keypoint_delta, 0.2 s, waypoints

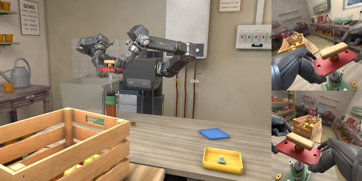R -185 142 1347, 37 90 -23, -54 1 -84, 32, tips 12 11 105, 13 75 107, 5 38 52, -9 36 47, -18 35 43. L -91 142 1285, -37 90 24, 54 0 84, 35, tips 13 -6 105, 13 -69 105, 5 -38 53, -8 -35 47, -18 -35 43. Base. Camera 1302, 0 20 98, 100 -1 0

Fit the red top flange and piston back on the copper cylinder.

R501517502491500486507499512t504529493i502473498m500500501r500500500l501499501 L501517502493500487509500513t502468494i503533491m500500500r500500500l500500500
